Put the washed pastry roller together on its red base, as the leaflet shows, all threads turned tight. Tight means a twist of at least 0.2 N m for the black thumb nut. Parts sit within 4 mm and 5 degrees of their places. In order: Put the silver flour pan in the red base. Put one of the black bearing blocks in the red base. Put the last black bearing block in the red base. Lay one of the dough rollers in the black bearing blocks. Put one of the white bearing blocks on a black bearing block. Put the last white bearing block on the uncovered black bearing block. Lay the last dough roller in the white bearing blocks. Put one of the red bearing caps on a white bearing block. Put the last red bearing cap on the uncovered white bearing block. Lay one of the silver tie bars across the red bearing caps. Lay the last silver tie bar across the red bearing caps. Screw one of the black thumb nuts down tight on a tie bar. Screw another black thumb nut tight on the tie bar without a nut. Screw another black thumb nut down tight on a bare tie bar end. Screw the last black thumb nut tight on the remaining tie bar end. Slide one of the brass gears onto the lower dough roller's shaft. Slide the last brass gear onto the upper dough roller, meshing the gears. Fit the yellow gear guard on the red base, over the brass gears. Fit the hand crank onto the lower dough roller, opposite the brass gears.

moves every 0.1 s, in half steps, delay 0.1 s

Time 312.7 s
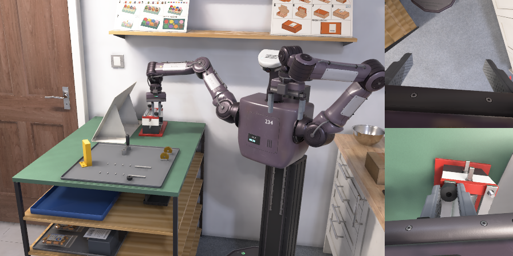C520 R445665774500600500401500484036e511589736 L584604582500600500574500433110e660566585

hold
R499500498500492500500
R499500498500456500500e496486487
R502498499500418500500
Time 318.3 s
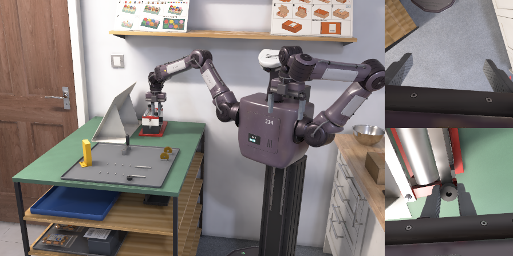C520 R445665773500600500597500475024e508575720 L584604582500600500574500433110e659566585

R503500501500602500500
R503500501500602500500
R503500501500600500500
R504500501500600500500
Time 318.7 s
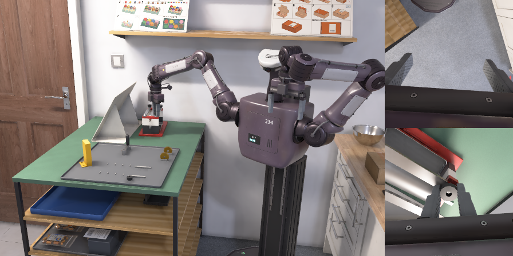C520 R445665774500600500550500413024e510577725 L584604582500600500574500433110e659566585

R504500501500600500500e499514515
R504500501500602500500
R504500501500602500500
R504500501500602500500
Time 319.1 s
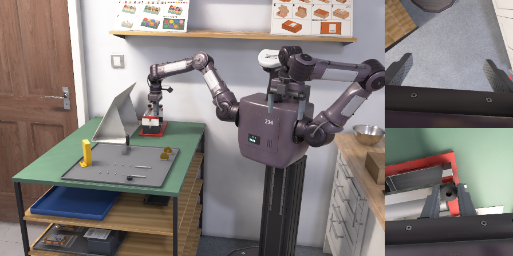C520 R445665774500600500465500406024e511582730 L584604582500600500574500433110e659566585

R504500501500600500500
R504500501500600500500
R504500501500602500500
R504500501499594498500e494520513
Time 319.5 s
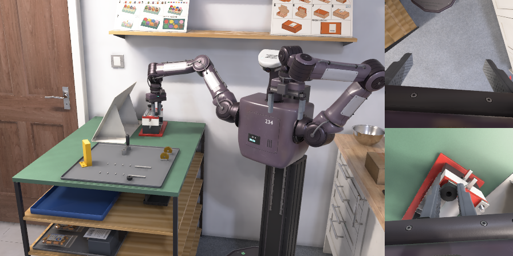C520 R445665774500600500409500459024e512587735 L584604582500600500574500433110e659566585

R504500499499558498500
hold
hold
hold
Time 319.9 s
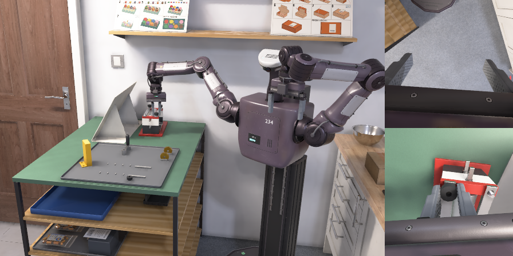C520 R445665774500600500401500483024e512588736 L584604582500600500574500433110e659566585

R504500501499500498518
hold
hold
hold
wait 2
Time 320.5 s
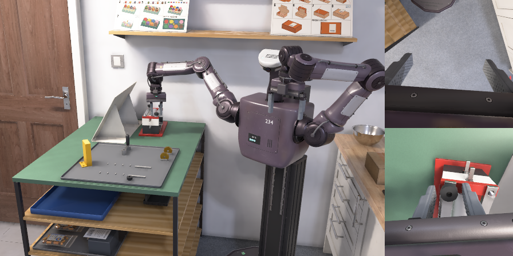C520 R445666774500600499401500483042e511589736 L584604582500600500574500433110e659566585

R502496499500476500500
R502496499501434502500
R504498499501408502500
R504498499500400500500
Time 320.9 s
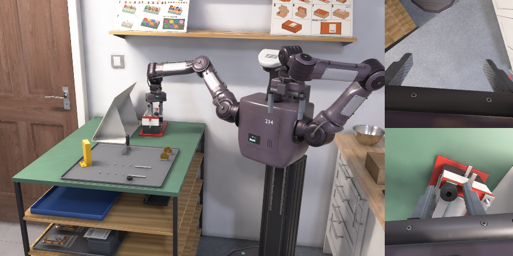C520 R445666774500600500412500452042e511587735 L584604582500600500574500433110e659566585

R503498501500398500500
R503498501500398500500e495476474
R503496501500400500500
R504496499500400500500
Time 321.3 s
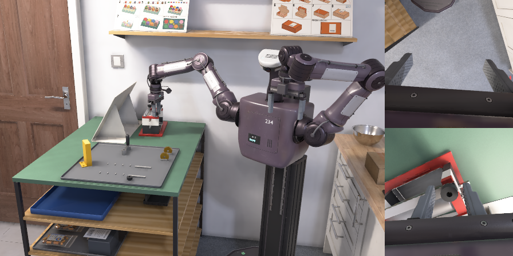C520 R445666774501600500472500404042e511582730 L584604582500600500574500433110e659566585

R502498499499398503500
R503498501498400501500
R503498501500400500500
R502498499501398502500
